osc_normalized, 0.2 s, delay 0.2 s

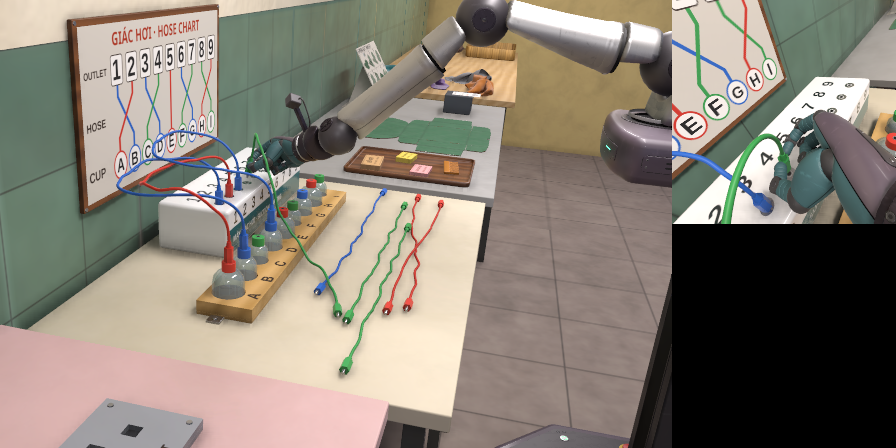R 866 2 134, 77 27 -58, 34 -94 2, 4, tips 19 33 108, 19 57 108, 7 46 62, -10 44 55, -23 42 51. Base. Camera 368 1385 566, 19 -92 -35, -97 -23 6

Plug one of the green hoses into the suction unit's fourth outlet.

[0.003, -0.005, -0.001, 0.000, 0.000, 0.000, 1.00, 0.000, 0.000, 0.000, 0.000, 0.000, 0.000, 0.000, 0.000, 0.000, 0.000, 0.000, 0.000, 0.000, 0.000, 0.000, 0.000, 0.000, 0.000]
